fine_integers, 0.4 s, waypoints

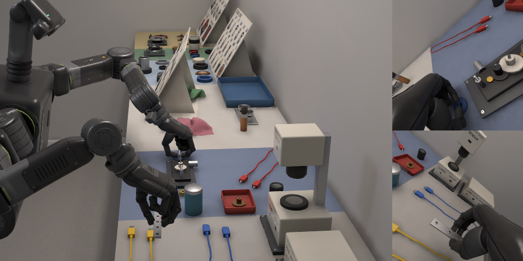R 405 -455 127, 0 0 -100, 100 -3 0, 10, tips 15 34 124, 23 59 125, 6 59 125, -10 38 58, -22 41 51. L 492 124 1, 0 0 -100, -100 2 0, 2, tips 17 -33 107, 19 -55 108, 7 -44 74, -10 -41 66, -22 -39 60. Base. Camera 381 -1491 733, 9 93 -37, 99 -10 0
40494,-45537,12693,22497,21902,0,1035,1547,3361,12427,2324,5912,12526,604,5880,12522,-966,3784,5837,-2170,4141,5099,49202,12431,68,21946,-22462,-64,168,1749,-3266,10706,1869,-5511,10821,656,-4357,7393,-1020,-4063,6629,-2167,-3872,5950,0,0,0

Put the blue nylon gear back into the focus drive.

40514,-45552,12687,22497,21903,-1,0,1717,5622,11550,2161,4903,12179,541,4715,11961,-978,3777,5841,-2100,4058,5139,49201,12388,944,21943,-22458,-62,58,1791,-4043,10268,2011,-4737,10355,658,-4365,6915,-1015,-4066,6128,-2020,-3949,5523,1,2,-2
